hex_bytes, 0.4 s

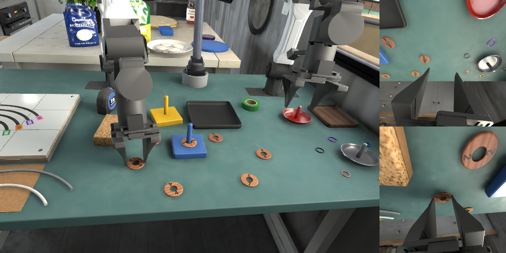R -96 376 421, 13 92 -38, 94 0 34, 39. L 293 267 535, -2 97 -23, 99 -1 -13, 58. Camera 391, 4 55 83, 100 -7 0

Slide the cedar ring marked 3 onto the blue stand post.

6B28D046D7CF80C7869E58008008008008008003AF
